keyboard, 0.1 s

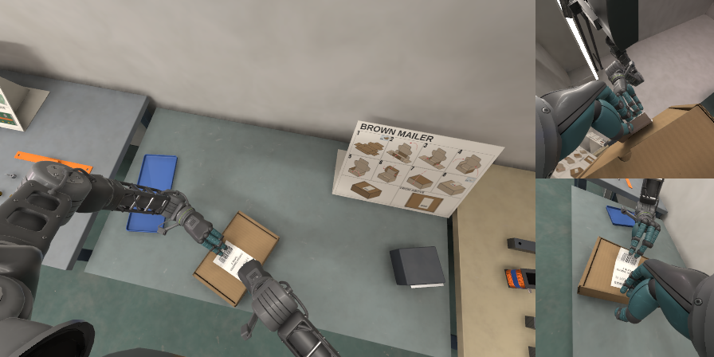R -35 808 -7, 13 98 -16, -61 21 77, 31, tips 15 24 124, 21 69 125, 4 70 126, -13 70 122. L -139 819 87, 70 52 -49, -40 85 33, 0, tips 17 -35 124, 24 -46 124, 4 -44 125, -10 -43 56. Base. Head 26 69. Camera 1717, 0 93 36, 100 0 0

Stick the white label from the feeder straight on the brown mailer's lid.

-
